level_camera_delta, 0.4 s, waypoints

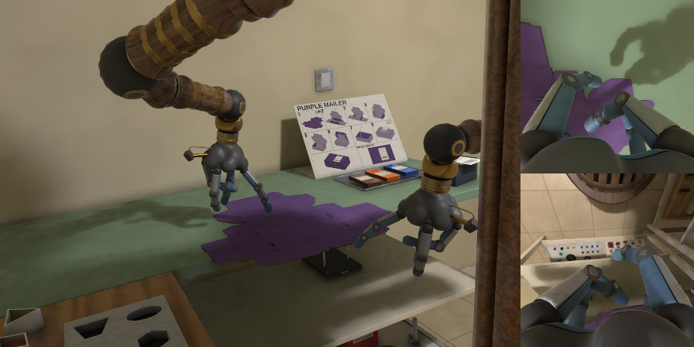R 321 479 909, -16 98 6, -92 -17 36, 85, tips 0 34 122, 27 0 179, 0 139 161, -27 0 179. L -147 387 1192, -21 98 5, -94 -21 27, 86, tips 0 -35 122, 28 0 179, 0 -140 161, -28 0 179. Base. Camera 1299, -2 25 97, 100 9 0

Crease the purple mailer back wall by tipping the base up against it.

R496525500500500500499t500499499i500500500m500501499r500500500 L534506569501536500500t500500500i500500500m500500500r500500500 B500500500
